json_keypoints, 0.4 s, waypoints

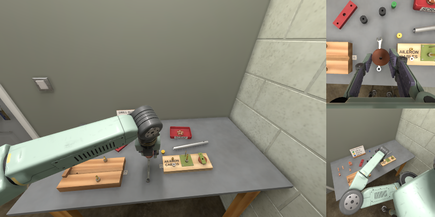R 586 62 125, 35 7 -93, 10 -99 -4, 40. Base. Camera 246 0 549, 86 0 -51, 0 -100 0
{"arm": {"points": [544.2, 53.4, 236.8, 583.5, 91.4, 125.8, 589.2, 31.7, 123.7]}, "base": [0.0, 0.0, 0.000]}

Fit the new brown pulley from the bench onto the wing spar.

{"arm": {"points": [602.9, -97.6, 231.5, 607.3, -71.9, 111.2, 612.2, -127.0, 112.3]}}
